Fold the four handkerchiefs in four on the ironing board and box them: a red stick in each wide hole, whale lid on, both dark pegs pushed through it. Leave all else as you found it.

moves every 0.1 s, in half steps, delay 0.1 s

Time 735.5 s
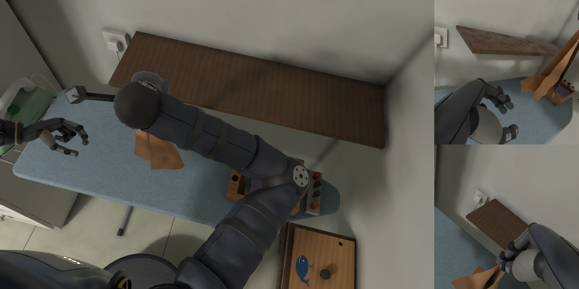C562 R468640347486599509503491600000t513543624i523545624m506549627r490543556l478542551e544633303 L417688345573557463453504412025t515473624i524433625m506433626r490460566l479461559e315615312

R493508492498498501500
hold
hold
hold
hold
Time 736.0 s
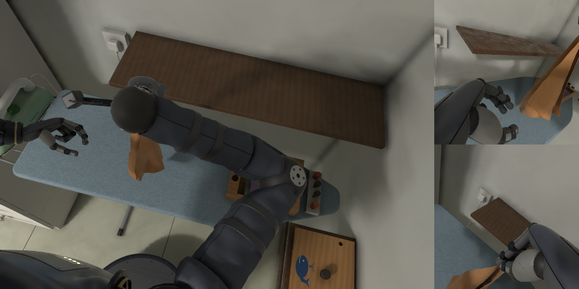C562 R467641346486599508502492600000t513543624i523545624m506550627r490543556l478542551e543634303 L417688345573557463453504412025t515473624i524433625m506433626r490460566l479461559e315615312

hold
hold
hold
hold
hold
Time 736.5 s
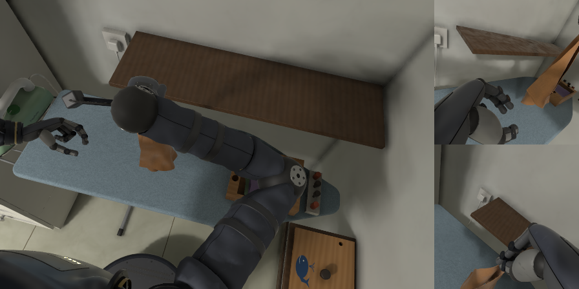C562 R467641346486599508502492600000t513543624i523545624m506550627r490543556l478542551e543634303 L417688345573557463453504412025t515473624i524433625m506433626r490460566l479461559e315615312

hold
hold
hold
hold
hold
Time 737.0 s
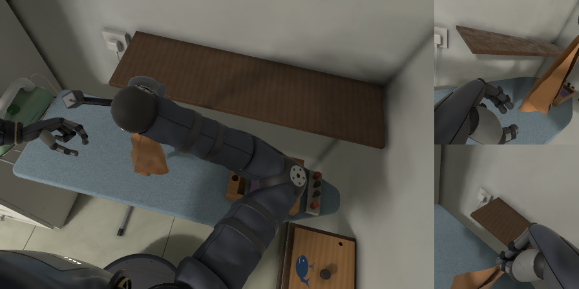C562 R467641346486599508502492600000t513543624i523545624m506550627r490543556l478542551e543634303 L417688345573557463453504412025t515473624i524433625m506433626r490460566l479461559e315615312

hold
hold
hold
hold
hold
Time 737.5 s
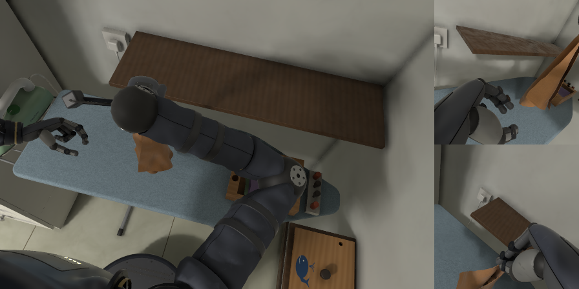C562 R467641346486599508502492600000t513543624i523545624m506550627r490543556l478542551e543634303 L417688345573557463453504412025t515473624i524433625m506433626r490460566l479461559e315615312

hold
hold
hold
hold
hold
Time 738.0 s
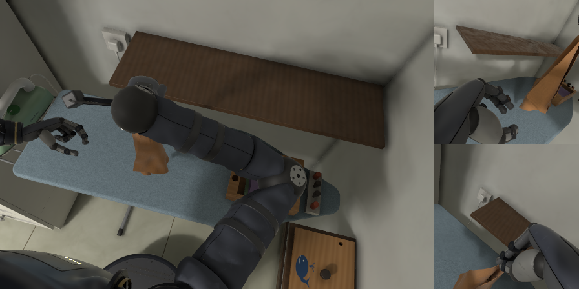C562 R467641346486599508502492600000t513543624i523545624m506550627r490543556l478542551e543634303 L417688345573557463453504412025t515473624i524433625m506433626r490460566l479461559e315615312

hold
hold
hold
hold
hold
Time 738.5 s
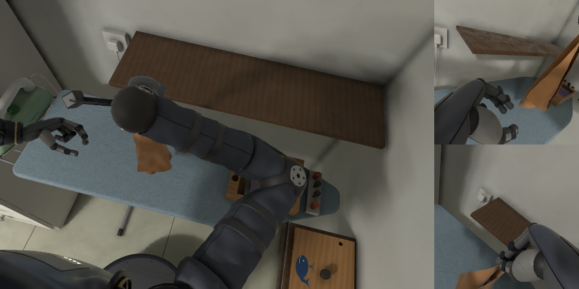C562 R467641346486599508502492600000t513543624i523545624m506550627r490543556l478542551e543634303 L417688345573557463453504412025t515473624i524433625m506433626r490460566l479461559e315615312

hold
hold
hold
hold
hold
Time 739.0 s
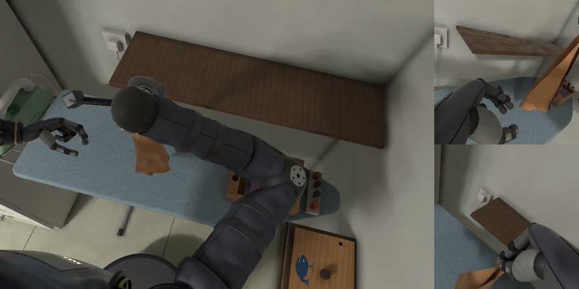C562 R467641346486599508502492600000t513543624i523545624m506550627r490543556l478542551e543634303 L417688345573557463453504412025t515473624i524433625m506433626r490460566l479461559e315615312

hold
hold
hold
hold
hold
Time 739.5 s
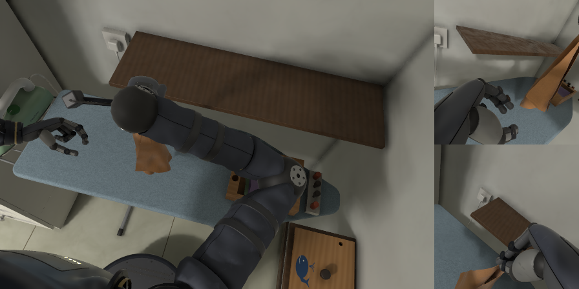C562 R467641346486599508502492600000t513543624i523545624m506550627r490543556l478542551e543634303 L417688345573557463453504412025t515473624i524433625m506433626r490460566l479461559e315615312

hold
hold
hold
hold
hold
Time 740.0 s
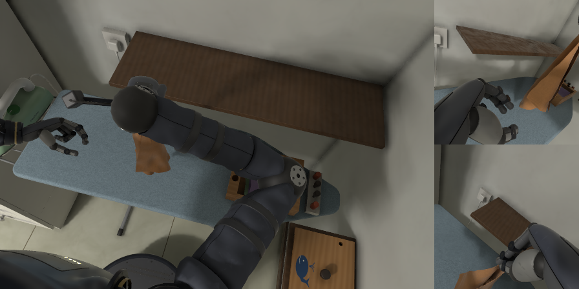C562 R467641346486599508502492600000t513543624i523545624m506550627r490543556l478542551e543634303 L417688345573557463453504412025t515473624i524433625m506433626r490460566l479461559e315615312

hold
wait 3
L508500505t500505500i500495500m500495500
Re502500499 L518500513497500499500e509510514
Re502500499 L522502519497502499500e513514519
L527502522497502499500e522512526
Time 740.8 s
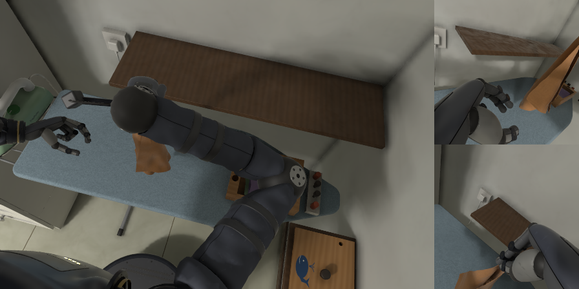C562 R467641346486599508502492600000t513543624i523545624m506550627r490543556l478542551e543634303 L420688347574556462452503412033t515477624i524429625m506429626r490460566l479461559e317616314

L532502522497502497500e524508530
L535504525497500497500e526512531
L536506523497500497500e529512532
L537506520497500497500
L539506519499502496500
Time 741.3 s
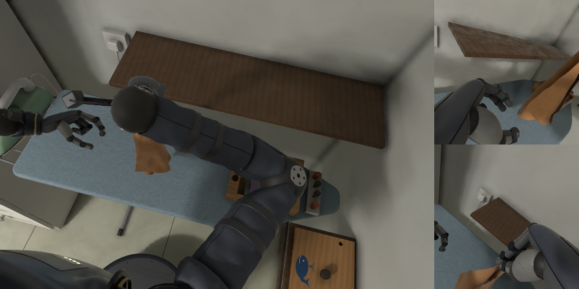C562 R467641346486599508502492600000t513543624i523545624m506550627r490543556l478542551e543634303 L429689353574553459451501413035t515478624i524428625m506428626r490460566l479461559e325619323

L540508517496502495500
L542508514496500495500
L541512508496500495500
L539514502496502495500
L540514498496502495500
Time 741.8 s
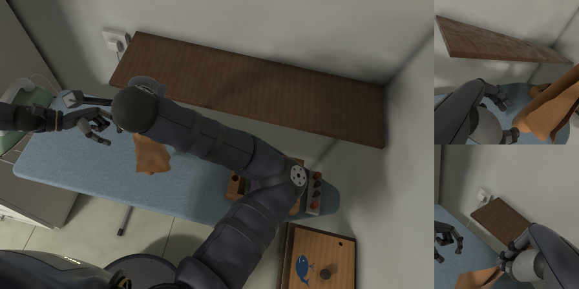C562 R467641346486599508502492600000t513543624i523545624m506550627r490543556l478542551e543634303 L440691357576548456450500414035t515478624i524428625m506428626r490460566l479461559e334625330

L540514492
L537516486497500499500
L536518482
L534520481
L527518481
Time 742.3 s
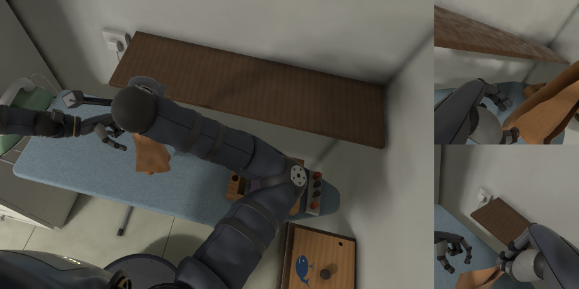C562 R467641346486599508502492600000t513543624i523545624m506550627r490543556l478542551e543634303 L451696353576545454449499414035t515478624i524428625m506428626r490460566l479461559e339634332

L522514485
L517510487
L514508491
hold
hold
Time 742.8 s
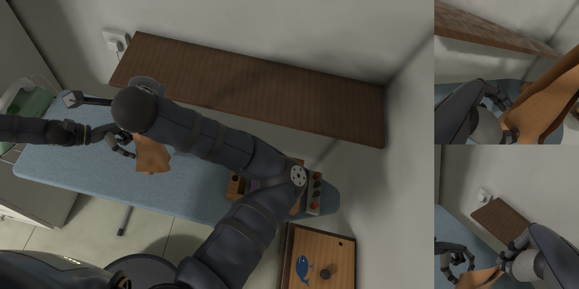C562 R467641346486599508502492600000t513543624i523545624m506550627r490543556l478542551e543634303 L456699350576546454449499414035t515478624i524428625m506428626r490460566l479461559e341640331

hold
L502498499500508500500t501497500i500501500m500502499
L502498499498516501500t501488498i500505499m500506498r500500498l500500499
L503498503498522501500t500496500i500502500m500503500r499500500l500500501
L503498503498526501500t501487497i499506499m500507498r500500498l500500499
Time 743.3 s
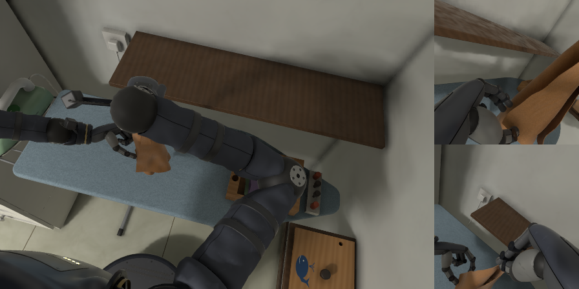C562 R467641346486599508502492600000t513543624i523545624m506550627r490543556l478542551e543634303 L456699350573545448442499418025t515472624i524431625m506432624r490460565l479461559e346632337

L503496501499528503500t500505501i500500501m500499501r500500501l500500501
L501496502499528503500
L501498502497528503500e546478519
L502498499497528503500
L502498499499528503500e538496511
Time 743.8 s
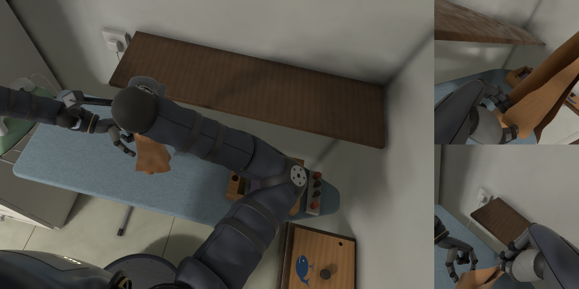C562 R467641346486599508502492600000t513543624i523545624m506550627r490543556l478542551e543634303 L456698350556545430423496436028t515475624i524432626m506432625r490460566l479461559e360623344

L503496501499528503500e535500508
R500500500 L502498499498522501500
L502500499498514501500e516508503
L500500500
L500498500500502500500
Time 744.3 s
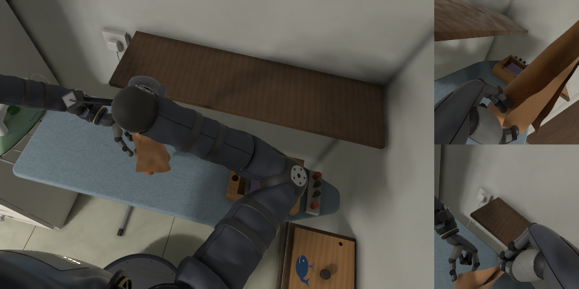C562 R467641346486599508502492600000t513543624i523545624m506550627r490543556l478542551e543634303 L456698349540545420412494452029t515475624i524432626m506431625r490460566l479461559e366624345

hold
L500500500
Lt500496500i500504500m500503500
Lt500495500i500506500m500505500
Lt500495500i500506500m500505500
Lt500496500i500506500m500505500
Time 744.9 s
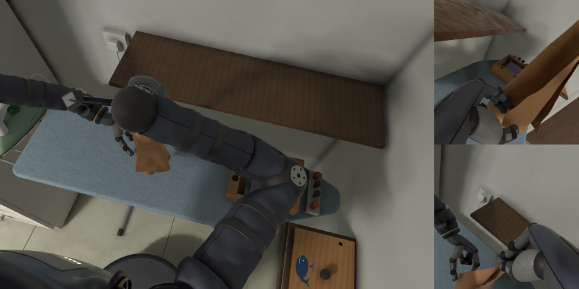C562 R467641346486599508502492600000t513543624i523545624m506550627r490543556l478542551e543634303 L456698349540545420412494453021t515472624i524436626m506435625r490460566l479461559e366624345

Lt500496500i500506500m500505500
Lt499496500i500506500m500505500
Lt499496500i500507500m500505500
Lt500496500i500507500m500505500
Lt500496500i500506499m500505500
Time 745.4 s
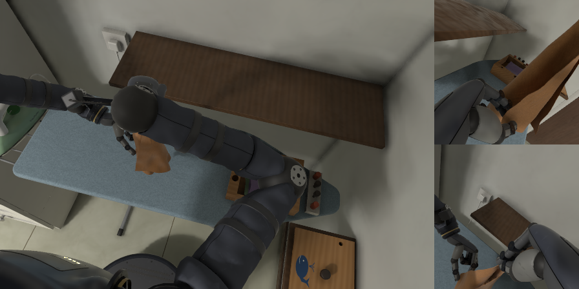C562 R467641346486599508502492600000t513543624i523545624m506550627r490543556l478542551e543634303 L456698349540545420412494453007t515466624i524445626m506442625r490460566l479461559e366624345

Lt500495500i500504499m500505500
Lt500495500i500503499m500506500
Lt500495500i500504499m500506500
Lt500494500m500506500
Lt500493499
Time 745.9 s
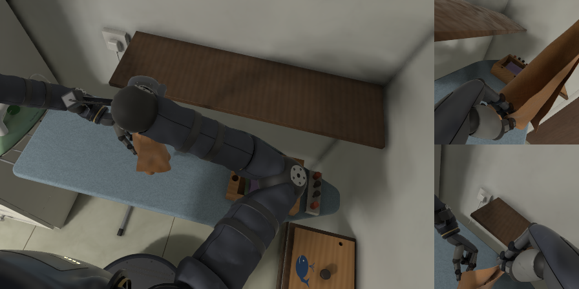C562 R467641346486599508502492600000t513543624i523545624m506550627r490543556l478542551e543634303 L456698349540545420412494453000t515462625i525450626m507450626r490460566l479461559e366624345

Li499502499m499504498
Lt501484494i497507497m499508495r500500498l500500499
Lt502476490i496511496m498512493r500500497l501500497
Lt503473488i495513495m498513492
Lm497512493r500500497
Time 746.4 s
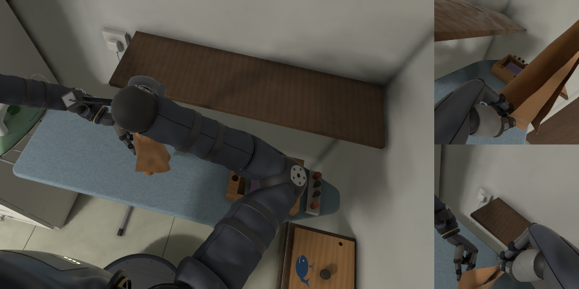C562 R467641346486599508502492600000t513543624i523545624m506550627r490543556l478542551e543634303 L455698349540545420412494453000t515460625i525450626m508452626r490460564l479461558e366624345

Li496512495r500500497l501500498
Ll500500498
Lr500500497l500500498
Ll500500498
Lr500499497l500499498
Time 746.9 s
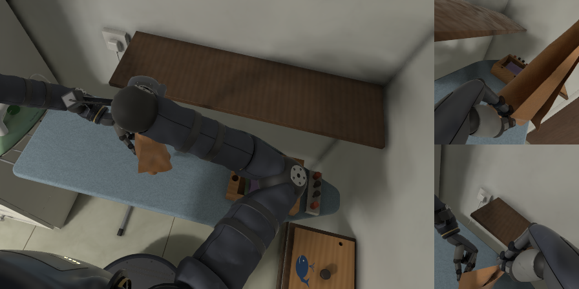C562 R467641346486599508502492600000t513543624i523545624m506550627r490543556l478542551e543634303 L456698349540545420412494453000t515460625i524451625m508453625r490460560l479460555e366624345

Ll500499498
Lr500499498l500499498
Lr500499498
Ll500499499
Lr499499499l500499499
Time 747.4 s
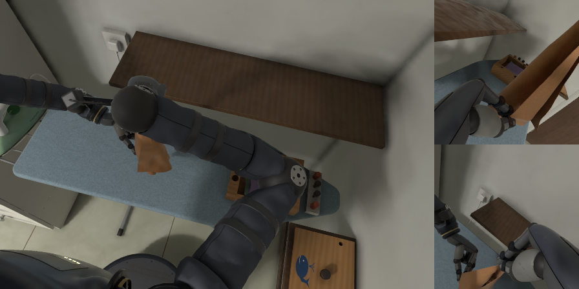C562 R467641346486599508502492600000t513543624i523545624m506550627r490543556l478542551e543634303 L456698349540545420412494453000t515460625i524451625m508453625r490459557l478459552e366624345

Lr499498499
hold
hold
R504502499 L494498500500494500500
R508506499 L488496502503488501500e465502492
